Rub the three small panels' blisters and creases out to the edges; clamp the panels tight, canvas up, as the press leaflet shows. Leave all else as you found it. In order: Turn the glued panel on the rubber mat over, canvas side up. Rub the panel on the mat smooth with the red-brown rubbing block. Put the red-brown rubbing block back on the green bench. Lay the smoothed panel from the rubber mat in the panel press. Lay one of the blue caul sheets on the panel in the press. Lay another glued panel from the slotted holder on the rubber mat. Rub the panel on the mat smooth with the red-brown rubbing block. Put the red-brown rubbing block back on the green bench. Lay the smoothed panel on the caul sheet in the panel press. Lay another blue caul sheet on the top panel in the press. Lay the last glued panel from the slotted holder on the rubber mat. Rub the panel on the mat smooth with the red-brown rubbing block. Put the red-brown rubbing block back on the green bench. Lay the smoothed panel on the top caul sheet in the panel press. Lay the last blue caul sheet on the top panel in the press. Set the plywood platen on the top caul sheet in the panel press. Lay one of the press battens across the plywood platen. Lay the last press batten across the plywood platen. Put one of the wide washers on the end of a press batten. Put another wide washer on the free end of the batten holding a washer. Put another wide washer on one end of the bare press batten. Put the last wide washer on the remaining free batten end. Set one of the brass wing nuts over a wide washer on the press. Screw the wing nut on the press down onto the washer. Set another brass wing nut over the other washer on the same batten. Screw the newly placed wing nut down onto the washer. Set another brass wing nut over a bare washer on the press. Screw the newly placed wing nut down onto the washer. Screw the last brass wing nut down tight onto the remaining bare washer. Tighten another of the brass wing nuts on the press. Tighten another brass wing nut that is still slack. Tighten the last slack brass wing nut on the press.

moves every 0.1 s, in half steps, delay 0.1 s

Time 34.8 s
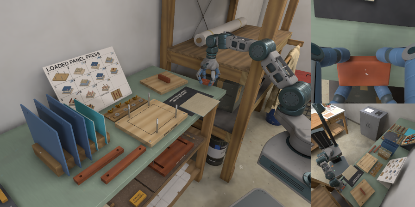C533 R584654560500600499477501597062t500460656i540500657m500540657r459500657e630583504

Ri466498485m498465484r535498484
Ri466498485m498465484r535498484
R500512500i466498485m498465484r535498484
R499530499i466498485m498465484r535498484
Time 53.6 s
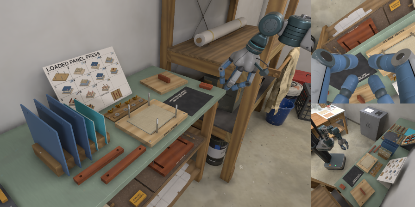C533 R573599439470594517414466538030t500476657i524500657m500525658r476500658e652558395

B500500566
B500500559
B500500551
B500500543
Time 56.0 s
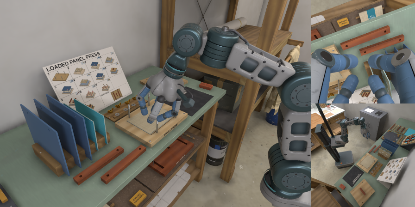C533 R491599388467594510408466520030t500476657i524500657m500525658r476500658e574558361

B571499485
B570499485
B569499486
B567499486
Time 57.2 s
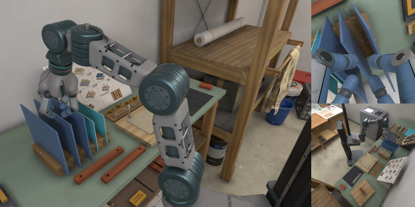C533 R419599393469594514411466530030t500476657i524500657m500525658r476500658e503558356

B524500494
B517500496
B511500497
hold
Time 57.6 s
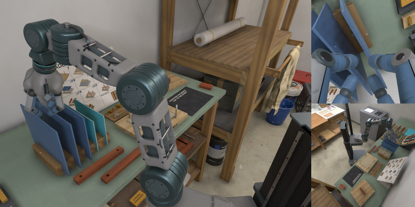C533 R408599395469594514411466532030t500476657i524500657m500525658r476500658e491558357

hold
hold
hold
hold
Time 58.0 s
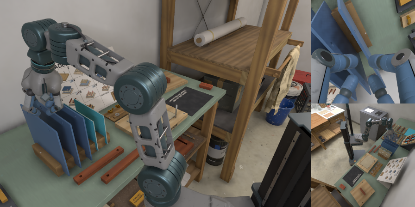C533 R408599395469594514411466532030t500476657i524500657m500525658r476500658e491558357

hold
R509502522504490496500
R518504543507478490500
R522504556510474488500
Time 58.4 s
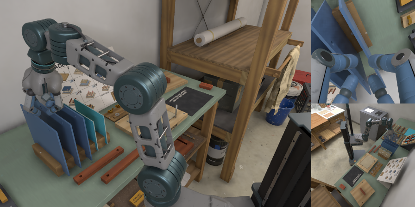C533 R409599398470594515409467527030t500476657i524500657m500525658r476500658e490559358

R524504557510474488500
R521504552510472488500
R524506555510472488500
R522506556509472489500
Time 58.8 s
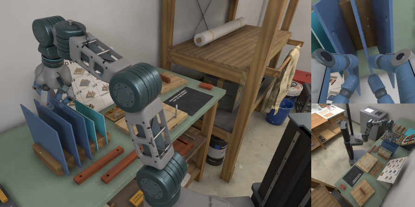C533 R414600410476596516403475506030t500476657i524500657m500525658r476500658e486560361

R521506549509472489500
R516502534506482495500
hold
hold
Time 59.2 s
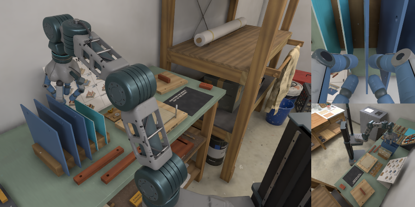C533 R418601418478596517403480489030t500476657i524500657m500525658r476500658e485561364

hold
hold
hold
R492522497500498500500
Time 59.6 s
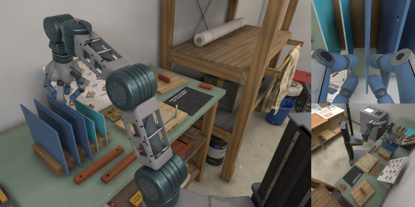C533 R418601418478596518403480489030t500476657i524500657m500525658r476500658e485561364

R485546492
R483556497
R487552504t500505500i495500500m500494500r505500500
R493538510
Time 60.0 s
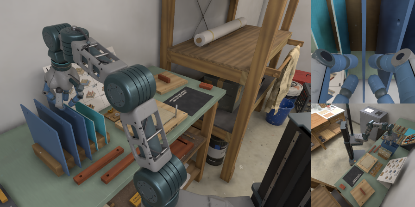C533 R415608417478596517403480488030t500476657i524500657m500525658r476500658e484562362

R496522504t500505500m500494500r506500500
R497508500t500505500i495500500m500494500r506500500
Rt500505500i495500500m500494500r506500500
Rt500505500i495500500m500494500r506500500
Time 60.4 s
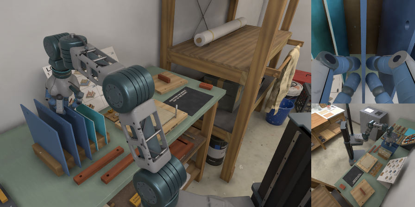C533 R414614418478596517403480488016t500483658i518500657m500517658r483500658e483562362

Rt500505500i495500500m500494500r506500500
Rt500500499i495500500m500499499r501500499
Rt500509495i487500493m500485492r514500492
Rt500517489i475500483m500472481r527500482
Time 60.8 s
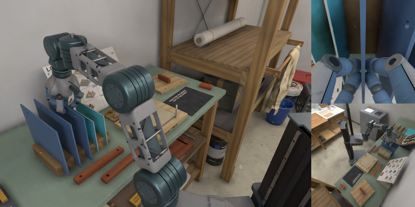C533 R414614418478596517403480488011t500485658i515500658m500515659r485500659e483562362

Rt500524485i467500474m500464473r536500473
Ri468500476
Ri469500477m500466475r534500475
Rt500521487
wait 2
R501496499
hold
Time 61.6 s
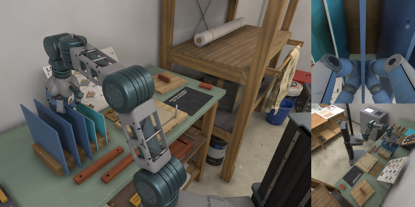C533 R414614418478596517403480488006t500488656i512500656m500512657r488500657e483562362

hold
hold
R500470500
R500444500
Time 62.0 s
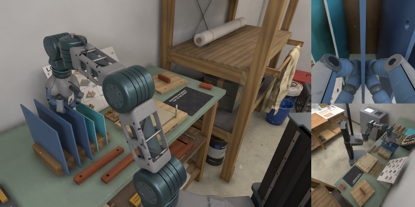C533 R414612418478596517403480488006t500488656i512500656m500512657r488500657e483562362

R500430500
R504434496
R522450482
R544468465
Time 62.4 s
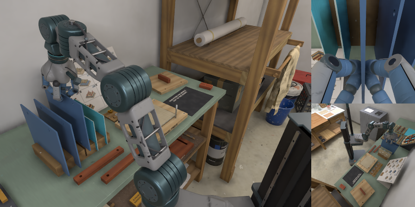C533 R415599417478596517403480488006t500488656i512500656m500512657r488500657e483562364

R564482448
R574490439
R579496435
R579496435
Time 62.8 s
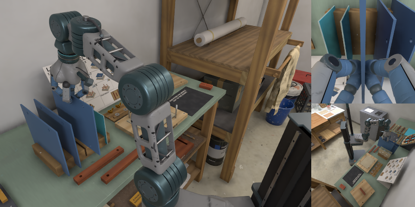C533 R430597405478596518403479488006t500488656i512500656m500512657r488500657e498557351

R579496435
R578496437
R577496436
R576496437
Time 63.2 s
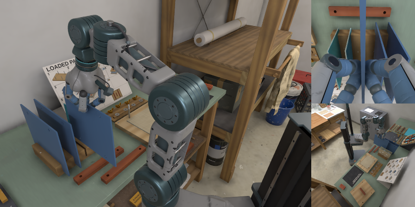C533 R447597392477596518403479488006t500488656i512500656m500512657r488500657e515558338

R568490441
R557486452
R533488471e518510475
hold
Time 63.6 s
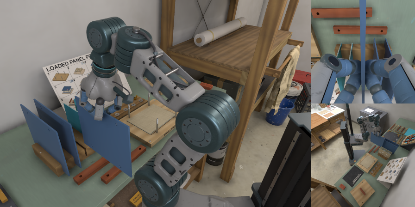C533 R459595382478596518403479488006t500488656i512500656m500512657r488500657e525562330

hold
hold
R501498501
B498500500
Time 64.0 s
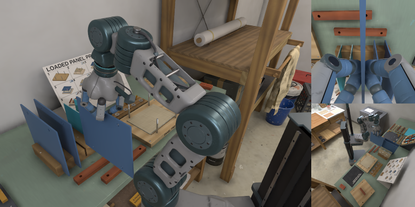C533 R459595382478596517403480488006t500488656i512500656m500512657r488500657e524562329

B493500499
B486500497
Ri469500476m499466475 B478500494
Rm499466475 B471500492
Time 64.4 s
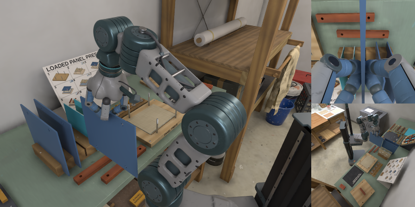C533 R465595383479596518403480489006t500488656i512500656m500512657r488500657e530562330

Rm499466475 B464500491
Rm499466475 B458500490
Rm499466475 B452501488
Rm499466475 B447501486
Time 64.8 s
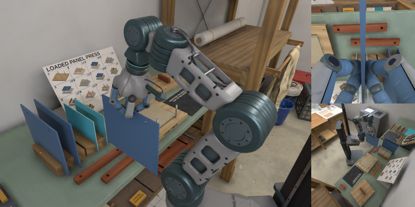C533 R484595388479596518402480492006t500488656i512500656m500512657r488500657e548562332

Rm499466475 B442501487
Rm498466475 B438501487
Rm498466475 B435501485
Rm498466475 B433501485
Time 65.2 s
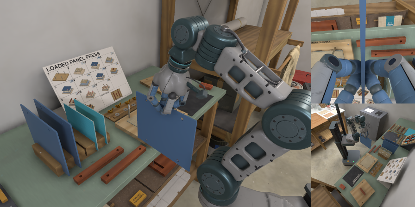C533 R514595393480596519402480496006t500488656i512500656m500512657r488500657e575562335

Rt499520488m498466475 B431501485
Rm498466475 B429501484
Rm498466475 B429501483
Rm498466475 B430501484
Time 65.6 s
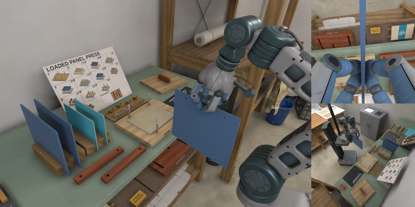C533 R548595396481596520402480501006t500488656i512500656m500512657r488500657e606562336

Rm498466475 B432501484
Rm498466475 B434501485
Rm498466475 B437501485
Rm498466475 B441501487
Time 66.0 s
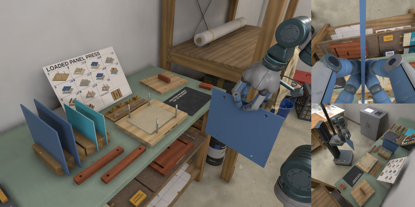C533 R581595399482596521402480506006t500488656i512500656m500512657r488500657e635562335

Rt499520488m498466475 B446501488
Rt499520488m498466475 B451501489
Rt499520488m498466475 B456501490
Rt499520488m498466475 B463501492
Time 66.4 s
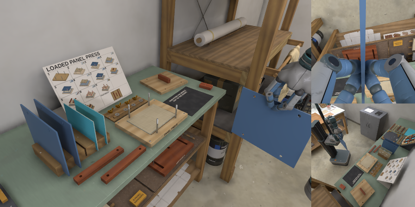C533 R605595399482596522402480510006t500488656i512500656m500512657r488500657e658562334

Rt499520488m498466475 B470500494
Rt499520488m498466475 B476500496
Rt499520488m498466475 B483500497
Rt499520488m498466475 B491500497
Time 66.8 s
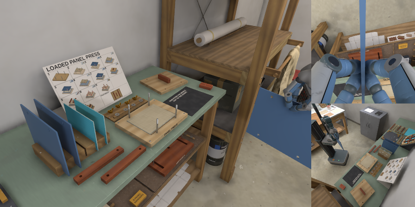C533 R617595399483596522403480511006t500488656i512500656m500512657r488500657e669562333

Rt499520488m498466475
Rt499520488m498466475
Rt499520488m498466475
Rt499520488m498466475
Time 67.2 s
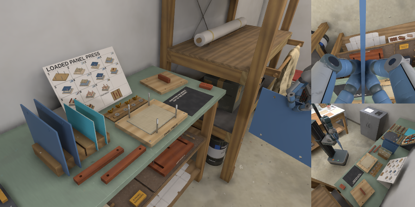C533 R618595399483596522403480511006t500488656i512500656m500512657r488500657e669562333

Rt499520488m498466475
Rt499520488m498466475
Rt499520488m498466475
Rt499520488m497466475
Rt499520488m497466475
Rt499520488m497466475
R499498501500502500500t499520488m497466475
R477498513497514506500t499520488m497466475
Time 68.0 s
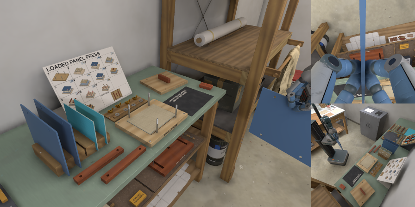C533 R618595399483596522403480511006t500488656i512500656m500512657r488500657e669562333

R452498525493526512500t499520488m497466475
R441500533492532515500t499520488m497466475
R444500534492532515500t499520488m497466475
R448498527494530517500t499520488m497466474
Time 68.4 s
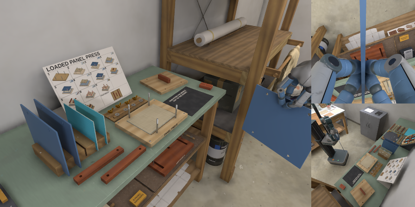C533 R608595405479596521408473530006t500488656i512500656m500512657r488500657e667559344

R455500525495526515500t499520488m497466474
R460498524497522514500t499520488m497466474r534499474
R458498520498520516500t499520488m497466474
R457498521498522518500t499520488m497466474
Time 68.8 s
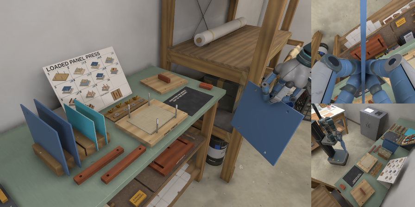C533 R598595410474594522419466547006t500488656i512500656m500512657r488500657e669557357

R457496524497524520500t499520488m497466474
R448496527496524523500t499520488m497466474
R441498531499526525500t499520488m497466474
R438498533500528530500t499520488m497466474
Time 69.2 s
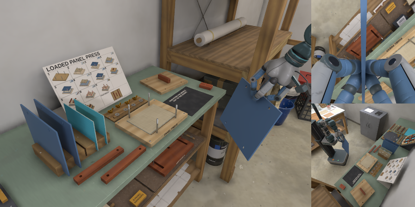C533 R589595414467591525431459560006t500488656i512500656m500512657r488500657e670556363

R435498533502528531500t499520488m497466474
R435500533503528533500t499520488m497466474
R435500536506526533500t499520488m497466474
R434500535507524534500t499520488m497466474
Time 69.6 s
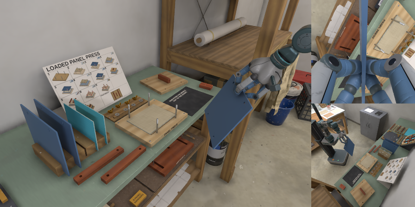C533 R574595423453581535458445572006t500488656i512500656m500512657r488500657e665556367

R435500533509524536500t499520488m497466474
R437500535510524534500t499520488m497466474
R435500533513522534500t499520488m497466474
R437512532514520533500t499520488m497466474
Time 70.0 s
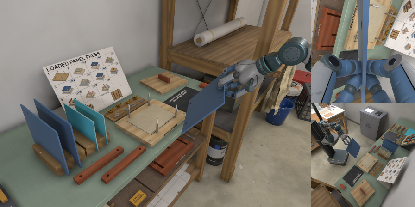C533 R559595430443567548486434574006t500488656i512500656m500512657r488500657e659557367

R441524531516518534500t499520488m497466474
R444536531517518533500t499519488m497466474r534499475
R444546531517516533500t499519488m497466474
R442552529519516532500t499519488m497466474
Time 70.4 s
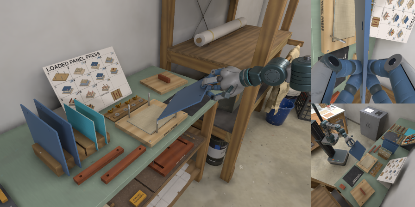C533 R546601437438547562511427567006t500488656i512500656m500512657r488500656e649558368

R442552529520514533500t499519489m497466474
R442552529523514533500t499519489m497466474e399538515
R442554532523514533500t499519489m497466474
R442556532524512535500t499519489m497466474
